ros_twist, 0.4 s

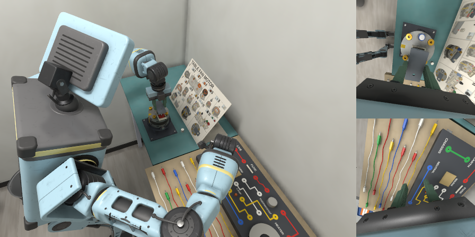R 497 -356 1012, -1 -1 -100, 86 52 -1, 42. L 466 75 1046, 1 0 -100, 99 -13 1, 40. Base. Camera 158 -608 1794, 35 56 -75, 87 -50 3

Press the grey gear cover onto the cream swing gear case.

right_twist: {linear: {x: 0.000, y: 0.000, z: 0.000}, angular: {x: 0.00, y: 0.00, z: 0.00}}
right_gripper: {position: 0.042}
left_twist: {linear: {x: 0.000, y: -0.001, z: -0.005}, angular: {x: 0.00, y: 0.00, z: 0.00}}
left_gripper: {position: 0.001}
cmd_vel: {linear: {x: 0.000, y: 0.000}, angular: {z: 0.000}}
